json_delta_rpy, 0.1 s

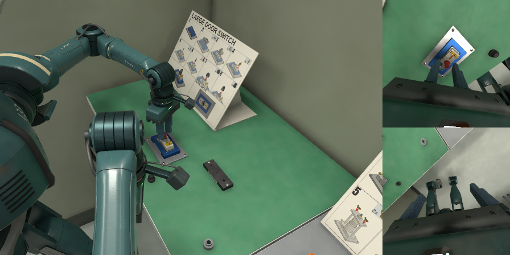R 337 -102 229, 0 0 -100, 0 -100 0, 110. L 383 315 66, 0 -1 -100, -57 -82 1, 30. Base. Camera 415 -424 721, 5 76 -65, 100 -6 1

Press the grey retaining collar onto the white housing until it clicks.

{"left": {"position": {"x": 0.9, "y": -1.6, "z": 11.7}, "grip": 0.40}}
